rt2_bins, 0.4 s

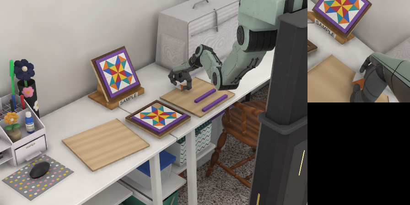R 727 -250 21, 0 0 -100, 99 17 0, 26, tips 22 25 129, 22 87 130, 8 52 89, -14 48 80. Base. Camera -896 1241 1283, 66 -54 -53, -63 -78 1

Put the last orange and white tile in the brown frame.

0 128 128 125 128 128 128 202 128 130 127 128 127 128 128 128 128 128 128 128 128 128 128
